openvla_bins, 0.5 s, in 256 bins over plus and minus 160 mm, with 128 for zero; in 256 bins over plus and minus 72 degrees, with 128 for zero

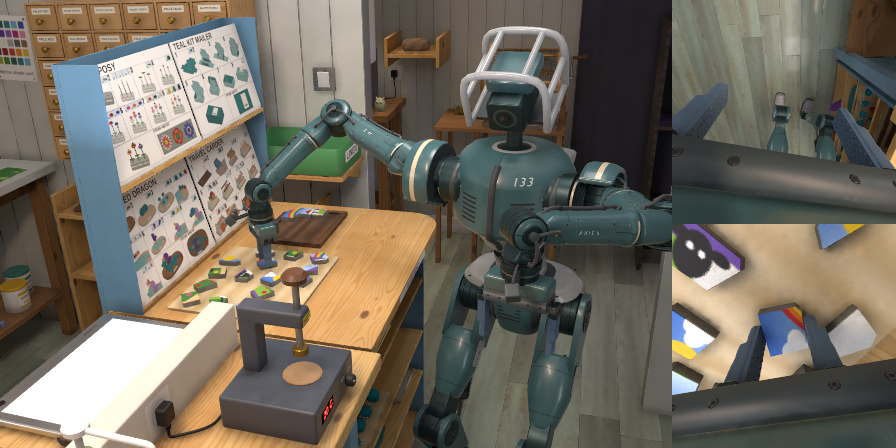R -201 101 1982, 5 92 39, -40 -34 85, 42. L 316 198 1220, 5 92 39, -82 -18 54, 110. Base. Camera 886, -5 -92 -39

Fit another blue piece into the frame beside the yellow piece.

128 88 132 129 145 135 89 128 128 128 128 128 128 255 128 128 128
